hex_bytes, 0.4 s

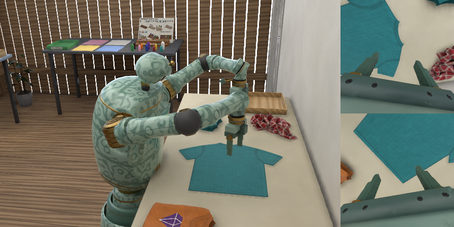R 252 737 1320, 0 100 0, 59 0 81, 84. L 320 700 1659, -1 100 0, 59 0 81, 84. Base. Camera 919, -1 40 92, 100 3 0

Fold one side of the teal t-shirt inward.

6348408E8805803B365F6581825968803822B235F6800800800
